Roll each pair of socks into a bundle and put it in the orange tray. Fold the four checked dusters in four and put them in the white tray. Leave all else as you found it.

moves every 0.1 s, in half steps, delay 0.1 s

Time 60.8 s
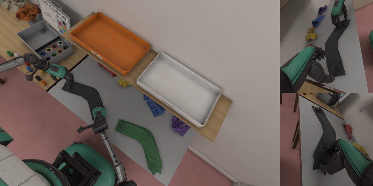C566 R463740310499600503471497596046t515516625i521577626m504577625r487578622l473580609e509707212 L406721362500600500400500507070t515496624i521411625m504411625r488410622l473409608e330653306

R500502500
R502504499
R502504499
R500506500i500501500m500500501
Ri500501499
Rm501500501
Rm501501500
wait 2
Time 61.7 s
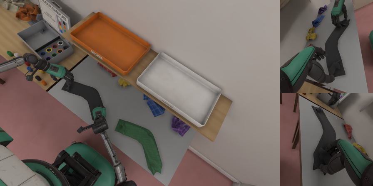C566 R463740310499600503471497596046t515516625i521578625m504577625r487578622l473580609e509707212 L406721362500600500400500507070t515496624i521411625m504411625r488410622l473409608e330653306

Rt500503499i500499500m500498500r500497500l500499500
Rt500505500i500496501m500495500r500494500l500496500
hold
Rt500504500i500496500m500495500r500494500l500496500
Rt500504500i500494500m500495500r500494500l500496500
Rt500504500i500494500m500495500r500494500l500496500
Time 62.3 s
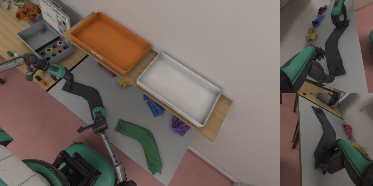C566 R462740310499600503471496596038t515521624i521574626m504573625r487571622l473575609e509707212 L406721362500600500400500507070t515496624i521411625m504411625r488410622l473409608e330653306

Rt500504500i500495500m500495500r500494500l500496500
Rt500504500i500494500m500496500r500494500l500496500
Rt500505500i500494500m500496500r500494500l500495500
Ri500494500m500496500r500494500l500495500
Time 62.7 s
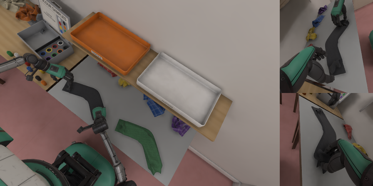C566 R462740310499600504471496596028t515525624i521568626m504567625r487564622l473570609e509707212 L406721362500600500400500507070t515496624i521411625m504411625r488410622l473409608e330653306

R500508497t500505500i500494500m500496500r500494499l500495500
Rt500505500i500494500m500496501r500494499l500495500
Rt500505500i500494500m500496501r500494500l500495500
Rt500505500i500493499m500495500r500495500l500494500
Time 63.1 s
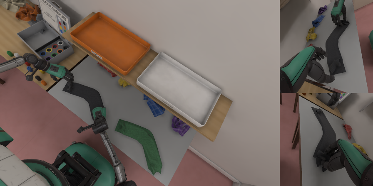C566 R462740310499600504471496596018t515529625i521563626m504563625r487557622l472565609e509707212 L406721362500600500400500507070t515496624i521411625m504411625r488410622l473409608e330653306

Rt500505500i500493500m500495500r500495500l500494500
R503508498t500506500i500493500m500495500r500494500l500494500
Rt500507499i500498499m500495500l500494500
Rt500508499m500494500l500494500
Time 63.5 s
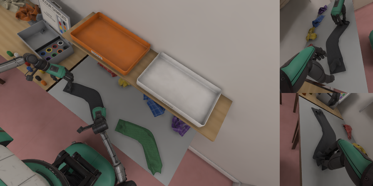C566 R462740310499600504471496596009t515533625i521557626m504557625r487551622l472557610e509707212 L406721362500600500400500507070t515496624i521411625m504411625r488410622l473409608e330653306

Rt500504499m500494500l500494500
R500508497t500510497i500494498m500498498r501501499l501498500
R500508497t502527489i499485495m500494496l501499500
Rt505541479i498477491m501490494
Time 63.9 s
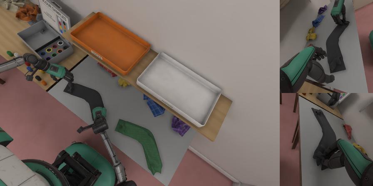C566 R463739310499600504471496596006t516534626i521556625m504554626r487547622l472550610e509707212 L406721362500600500400500507070t515496624i521411625m504411625r488410622l473409608e330653306

Rt506545474i498475488m501487494
Ri498475487r500499500
R500506497
Rm500486493
R502508499
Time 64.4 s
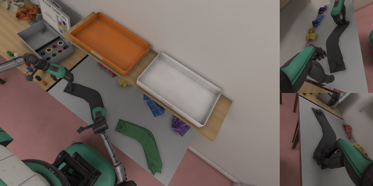C566 R463740310499600504471496596003t516537625i521555626m505555626r488548621l473550610e509707212 L406721362500600500400500507070t515496624i521411625m504411625r488410622l473409608e330653306

Rt506544474
hold
hold
hold
hold
R502506499
hold
hold
R502508499
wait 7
R501500502492500499500
R501492504485500496500
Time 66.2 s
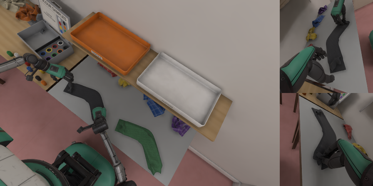C566 R462740310499600503471497596003t516537625i521555626m504555626r488548621l473550610e509707212 L406721362500600500400500507070t515496624i521411625m504411625r488410622l473409608e330653306

R499484508481500494500
R495478511477502492500
R495476513474502491500
R494480516473500492500
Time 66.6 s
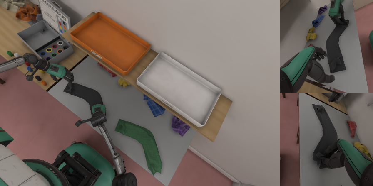C566 R462736312504599487472513595002t515538625i521555626m504555626r488548621l473550610e507704220 L406721362500600500400500507070t515496624i521411625m504411625r488410622l473409608e330653306

R492486520473500492500
R492492523474500491500
R492494523476500490500t506545474i498473487m501485493r500499500l500499499
R492496523475500493500e474456557
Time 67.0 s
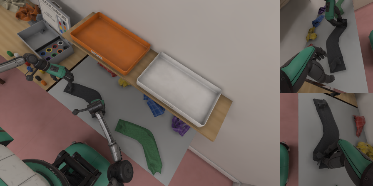C566 R461734315510594467473534590002t516538625i521555626m504555626r488548621l473550610e501697234 L406721362500600500400500507070t515496624i521411625m504411625r488410622l473409608e330653306

R493500525475500493500e475446559
R494504526474500491500t505544473e467442557
R492510527474500491500e454440557
R491514529477500492500e439438552
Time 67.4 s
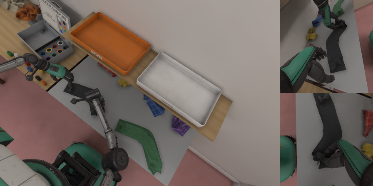C566 R460734320515585450475553581001t516539625i521555626m508555626r488547621l473549609e495686247 L406721362500600500400500507070t515496624i521411625m504411625r488410622l473409608e330653306

R493514525481500494500e432444543
R495510518487500495500e437454532
R500506507492502496500e463476516
hold
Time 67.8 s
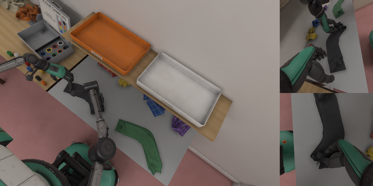C566 R458736324518577439477564574001t516539625i521555626m508555626r488547621l473549609e481674257 L406721362500600500400500507070t515496624i521411625m504411625r488410622l473409608e330653306

hold
hold
R500498500t505543475i497474487l500500501
R498496501503500500500t502528487i499486494m496494496r498510502l497508503
